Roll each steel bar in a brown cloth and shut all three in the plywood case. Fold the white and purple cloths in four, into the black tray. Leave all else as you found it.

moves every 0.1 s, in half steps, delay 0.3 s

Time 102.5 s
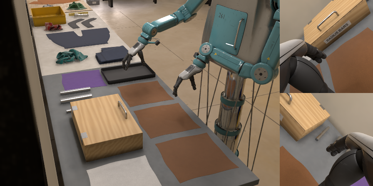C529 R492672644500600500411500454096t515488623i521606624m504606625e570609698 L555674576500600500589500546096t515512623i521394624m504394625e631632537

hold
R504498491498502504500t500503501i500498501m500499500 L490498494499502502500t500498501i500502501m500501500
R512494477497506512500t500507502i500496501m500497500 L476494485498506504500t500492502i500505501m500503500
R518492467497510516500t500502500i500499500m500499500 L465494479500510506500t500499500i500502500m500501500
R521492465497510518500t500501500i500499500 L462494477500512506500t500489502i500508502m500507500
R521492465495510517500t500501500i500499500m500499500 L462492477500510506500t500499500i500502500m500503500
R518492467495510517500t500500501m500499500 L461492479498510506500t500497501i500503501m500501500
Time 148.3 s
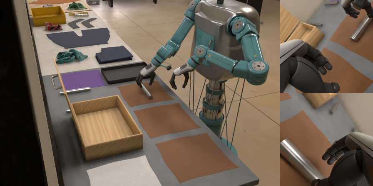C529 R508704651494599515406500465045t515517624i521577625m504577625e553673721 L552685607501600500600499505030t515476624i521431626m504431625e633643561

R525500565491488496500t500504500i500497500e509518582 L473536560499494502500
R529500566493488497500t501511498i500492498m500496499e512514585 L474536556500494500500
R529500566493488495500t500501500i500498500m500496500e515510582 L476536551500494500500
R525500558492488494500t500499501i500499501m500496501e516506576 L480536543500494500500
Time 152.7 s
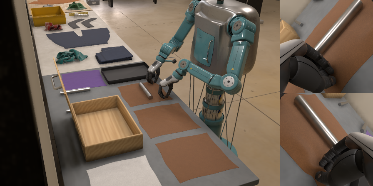C529 R521715680499600499415498447010t515533624i521558625m504558625e564681762 L537715634498600499599502514004t515462623i521443625m504443625e614672586

R499502497t500504500i500494499m500495500 Lt500509504i501496502m500497503
Rt500504500i500493499m500495500 Lt500507505i500499502m500500503
R500502500t500505500m500495500 Lt500505504i500500502
Rt501509497i499492497m500496498 Lt500499502i500502501m500504501
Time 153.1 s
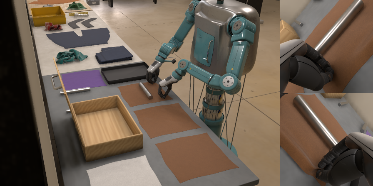C529 R520715679499600499415498447002t516536624i521554626m504553626e564680762 L536715634498600499599502514000t515451620i521445623m504448622e613671586

Rt502524490i498483493m500491495 Lt500496500i500504500m500505500
Rt504537482i497475488m501487492 Li500505500m500505500
Rt505539480i497475486m501486492 Li500506499
Rm502487492 Li500507498
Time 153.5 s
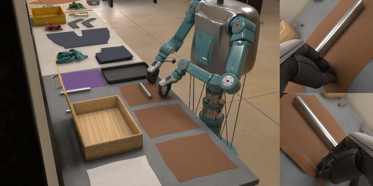C529 R520715679498600499415498447000t515536625i521551626m504550626e564680761 L535715634498600499599502514000t515457625i521445626m504448625e613671586

Lt501491496i499508497m501504498
Ri496474486 Lt503477490i498515493m501508495
L503502499t502480491i498513494m501506496
L503496499t502491496i500506497m500500498
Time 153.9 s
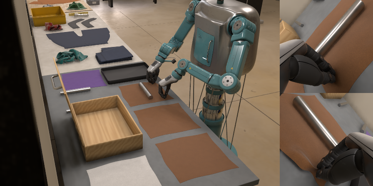C529 R520715679498600499415498447000t515537625i522550626m505549626e564680761 L535715634498600499599502514000t515457625i521448626m504452626e613671586

L500492500t501502499i501499499m500494500
L500490500t501508500i501495500m500490501
L502494501t501506501i500497500m500493501
L504498502501500503500t501509501i500493501m501492501
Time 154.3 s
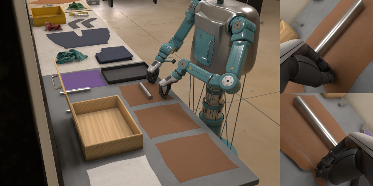C529 R520715679498600499415498447000t515537625i522550626m505549626e564680761 L536714634499600499599502514000t514456624i521448625m504451625e613671586

L506500502t500505500i500496500m500496500
L506500502499500502500t500507500i500493500m500493500
L507500503499500502500t500503500i500497500m500497500
L507502503499500502500t500507500i500493500m500493500
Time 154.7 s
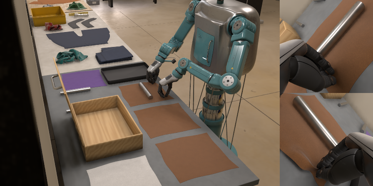C529 R520715679498600499415498447000t515537625i522550626m505549626e564680761 L536713634498600500599502514005t515463625i521443625m504443625e613670585

L508502501499500502500t500504500i500496500m500497500
L506502500499500502500t500508500i500493500m500493500
hold
L500502500
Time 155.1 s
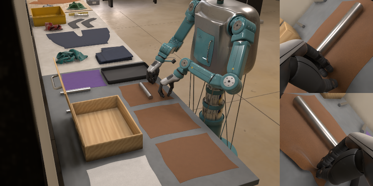C529 R520715679498600499415498447000t515537625i522550626m505549626e564680761 L538713635496600499599504514017t515469624i521437625m504436625e615671585

L500504500
L500506500
L500508500
L500508500
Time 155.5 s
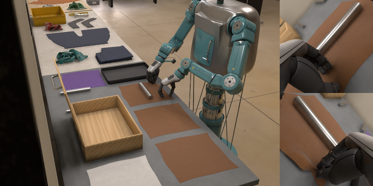C529 R520715679498600499415498447000t515537625i522550626m505549626e564680761 L538714635495600499599505514032t515476624i521430625m504430625e616671585

L500508500
L500508500500500500500
hold
hold
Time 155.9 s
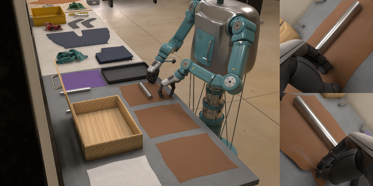C529 R520715679498600499415498447000t515537625i522550626m505549626e564680761 L538714635495600499599505514032t515477624i521430625m504430625e616671585

Lt501497500i500502500m500501500
L496506498t501492499i500505499m500503499
Lt502485497i500509498m500505499
L496506498t502480495i499512497m500507498
L496504498t503478492i499514495m500509497
L496502500t499508503i500496502m500500501
L496500500t499510504i501495503m500498502
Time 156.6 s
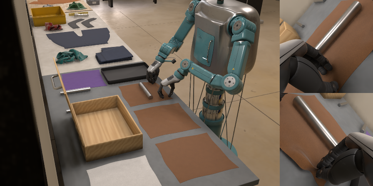C529 R520715679498600499415498447000t515537625i522550626m505549626e564680761 L538715635496600499599504514021t515470623i521435625m504432625e616671586

L496500500t500501501i500501500m500501500
L496502498t499506502i500498501m500499501
L496502498t500497500i500502500m500502500
L496502498t501489497i500507498m500504499
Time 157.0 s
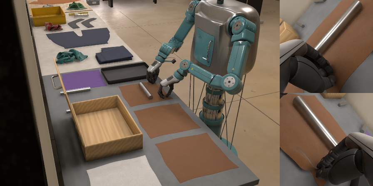C529 R520715679498600499415498447000t515537625i522550626m505549626e564680761 L537715635495600499599505514010t516463622i521439624m504437625e615672586

L496504498t502477491i499516494m501509497
L494502500t503475488i499517493m501510496
L496500500t503480489i499515493
L496500498t504481490i500516493m500505498
